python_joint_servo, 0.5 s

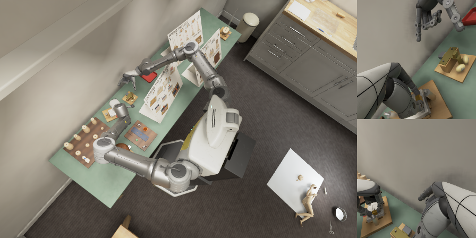R joints 61 56 -88 86 110 -11 17, 692 -197 868, -15 58 -80, 97 26 0, 74, tips 9 -10 133, 17 112 134, 6 47 81, -11 43 72. L joints 72 24 -109 83 25 -41 93, 664 -33 809, 0 2 -100, -91 42 1, 4, tips 16 -36 133, 17 -64 136, 7 -49 67, -11 -47 60. Torso joints 810. Base. Camera 214 351 2151, 2 -39 -92, -86 -48 19
right.servo_j([1.067, 0.969, -1.543, 1.505, 1.924, -0.193, 0.289])
right.gripper.move(0.074)
right.move_thumb(0.009, -0.010, 0.133)
right.move_index(0.017, 0.112, 0.134)
right.move_middle(0.006, 0.047, 0.081)
right.move_ring(-0.011, 0.043, 0.072)
left.servo_j([1.254, 0.427, -1.905, 1.453, 0.443, -0.712, 1.622])
left.gripper.move(0.004)
left.move_thumb(0.016, -0.036, 0.133)
left.move_index(0.017, -0.064, 0.136)
left.move_middle(0.007, -0.049, 0.067)
left.move_ring(-0.011, -0.047, 0.060)
torso.move(0.810)
base.move(0.000, 0.000, 0.000)

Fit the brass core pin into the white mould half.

right.move_middle(0.007, 0.047, 0.081)
left.servo_j([1.253, 0.427, -1.904, 1.453, 0.441, -0.712, 1.624])
left.gripper.move(0.009)
left.move_thumb(0.016, -0.032, 0.134)
left.move_index(0.016, -0.068, 0.135)
